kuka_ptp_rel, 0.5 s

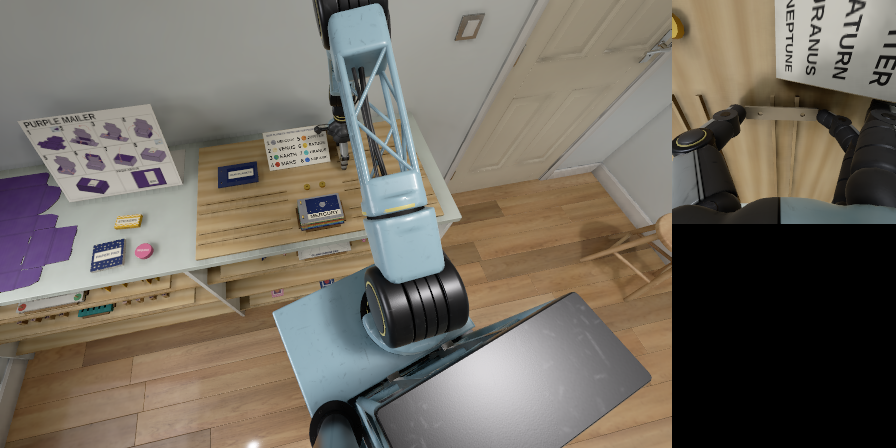R joints 11 55 -9 94 15 31 -12, 735 -210 45, 1 0 -100, 96 -29 1, 98, tips 0 -65 176, 30 116 165, 0 56 178, -30 117 163. Torso joints 646. Camera 0 174 939, 44 -21 -87, -44 -90 0

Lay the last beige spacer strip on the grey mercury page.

PTP_REL {A1 -2.97, A2 -9.68, A3 -0.81, A4 15.97, A5 2.43, A6 -5.98, A7 4.62}
GRIP(82.5)
SET_thumb({thumb_x 0.0, thumb_y 0.9, thumb_z -0.2})
SET_index({index_x 0.0, index_y -1.1, index_z 0.1})
SET_ring({ring_x 0.0, ring_y -2.8, ring_z 1.4})
